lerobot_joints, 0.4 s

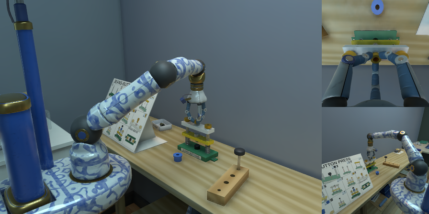R joints 40 54 71 78 -51 82 -32, 594 -17 172, 1 0 -100, 47 88 0, 18, tips 0 -15 146, 14 9 146, -16 9 145. Torso joints 578. Base. Camera -276 -906 612, 57 77 -29, 80 -60 -3
{"j1.pos": 39.6, "j2.pos": 54.0, "j3.pos": 71.0, "j4.pos": 78.5, "j5.pos": -50.9, "j6.pos": 81.7, "j7.pos": -32.2, "grip.pos": 12, "thumb_x.pos": 0.0, "thumb_y.pos": -15.0, "thumb_z.pos": 145.6, "index_x.pos": 14.5, "index_y.pos": 9.2, "index_z.pos": 146.3, "middle_x.pos": -15.8, "middle_y.pos": 9.3, "middle_z.pos": 145.3, "t1.pos": 578.0, "forward.pos": 0.0, "left.pos": 0.0, "turn_left.pos": 0.0}

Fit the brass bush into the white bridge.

{"j1.pos": 39.4, "j2.pos": 54.8, "j3.pos": 70.2, "j4.pos": 79.1, "j5.pos": -51.5, "j6.pos": 80.4, "j7.pos": -32.0, "grip.pos": 17, "thumb_x.pos": 0.0, "thumb_y.pos": 13.5, "thumb_z.pos": 126.1, "index_x.pos": -21.6, "index_y.pos": -12.8, "index_z.pos": 115.3, "middle_x.pos": 18.7, "middle_y.pos": -11.1, "middle_z.pos": 116.7, "t1.pos": 577.6, "forward.pos": -0.1, "left.pos": 0.1, "turn_left.pos": 0.0}
